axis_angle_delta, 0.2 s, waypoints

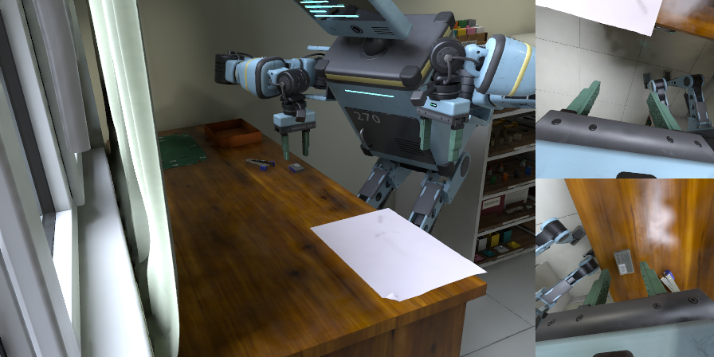R 411 -95 54, 0 0 -100, 93 -36 0, 50. L 378 321 142, 0 0 -100, -37 -93 0, 80. Base. Camera 1297 770 492, -61 -69 -38, -73 68 -6

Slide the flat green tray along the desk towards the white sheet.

right position: 0.0 0.0 3.1; rotation: -0.04 0.77 -0.63 0.2
left position: 0.0 0.0 0.0
base: 0.0 0.0 0.0
